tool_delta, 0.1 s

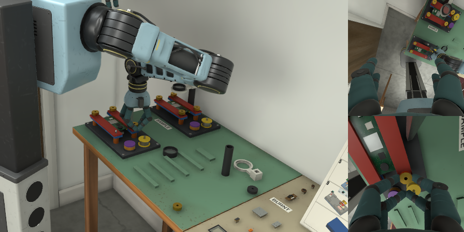R -72 693 1285, 0 100 0, 94 0 34, 19, tips 18 -18 130, 19 17 131, -19 6 127, -19 -6 127. L -231 321 1450, 0 100 0, 86 0 -50, 112, tips 19 66 131, 19 -66 131, -19 -66 131, -19 66 131. Base. Camera 759, 4 45 89, 100 -8 0

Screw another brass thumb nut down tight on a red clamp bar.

R505488500500500580485t501513496i500479491m500494497r500507497 L500500500 B500500500
